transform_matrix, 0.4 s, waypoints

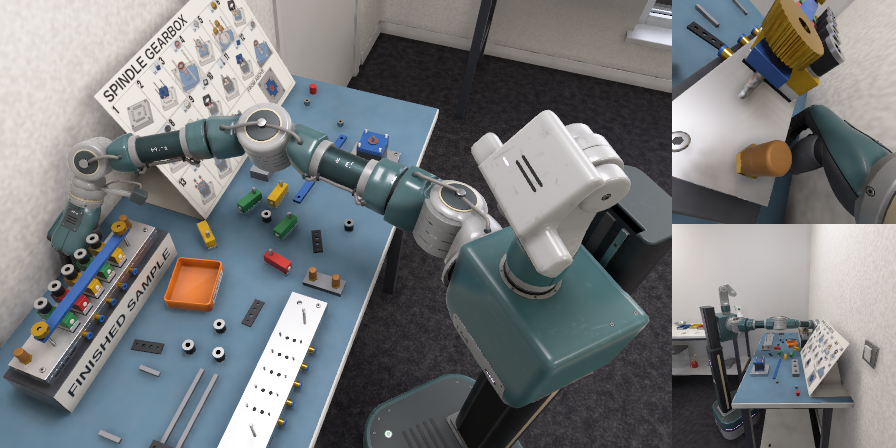R 644 -503 26, 9 -9 -99, 74 67 1, 9, tips 15 35 124, 23 58 125, 6 61 125, -10 40 61, -21 40 55. Base. Camera 448 239 915, -25 -56 -79, -91 41 0
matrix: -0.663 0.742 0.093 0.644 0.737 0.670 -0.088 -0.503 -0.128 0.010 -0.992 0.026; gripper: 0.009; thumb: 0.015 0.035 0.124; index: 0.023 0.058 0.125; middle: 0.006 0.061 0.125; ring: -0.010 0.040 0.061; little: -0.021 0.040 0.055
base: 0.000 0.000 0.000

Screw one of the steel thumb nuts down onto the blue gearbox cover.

matrix: -0.663 0.743 0.094 0.644 0.737 0.670 -0.089 -0.502 -0.129 0.010 -0.992 0.074; gripper: 0.000; thumb: 0.015 0.039 0.123; index: 0.023 0.055 0.124; middle: 0.006 0.058 0.125; ring: -0.010 0.041 0.060; little: -0.021 0.040 0.054
